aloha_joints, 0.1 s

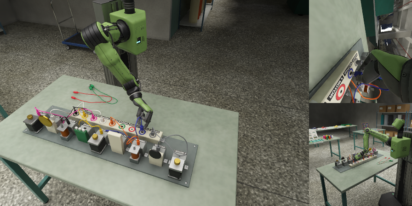R joints -54 134 124 -57 90, 495 -392 83, 26 -65 -72, 92 39 -2, 4, tips 15 34 125, 16 59 126, 7 45 62, -10 43 56. Torso joints 635. Base. Camera 964 -837 796, -49 57 -66, 76 65 -1
[-0.942, 2.346, 2.160, -0.992, 1.569, 0.04, 0.015, 0.034, 0.125, 0.016, 0.059, 0.126, 0.007, 0.045, 0.062, -0.010, 0.043, 0.056, 0.635, 0.000, 0.000, 0.000]

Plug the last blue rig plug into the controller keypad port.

[-0.944, 2.344, 2.153, -0.983, 1.582, 0.00, 0.018, 0.050, 0.120, 0.018, 0.044, 0.122, 0.007, 0.045, 0.062, -0.010, 0.042, 0.056, 0.635, 0.000, 0.000, 0.000]
